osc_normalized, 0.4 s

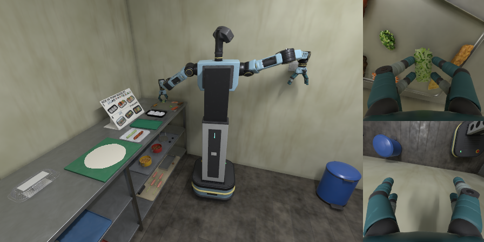R 216 -671 1134, 0 0 -100, 0 100 0, 112, tips 19 -66 131, 19 66 131, -19 66 131, -19 -66 131. L 401 620 864, 1 1 -100, -16 99 1, 31, tips 19 23 130, 19 -24 130, -19 -24 130, -19 23 131. Base. Camera -1449 -35 1576, 87 21 -45, 21 -98 -5

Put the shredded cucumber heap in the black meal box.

[-0.002, -0.001, 0.000, 0.000, 0.000, 0.000, -1.00, 0.000, 0.000, 0.000, 0.000, 0.000, 0.000, 0.000, 0.000, 0.000, 0.000, 0.000, 0.000, -0.500, 0.134, 0.112, -0.004, -0.001, -0.170, 0.71, 0.000, 0.000, 0.000, 0.000, 0.000, 0.000, 0.000, 0.000, 0.000, 0.000, 0.000, 0.000, 0.000, 0.000, 0.000]
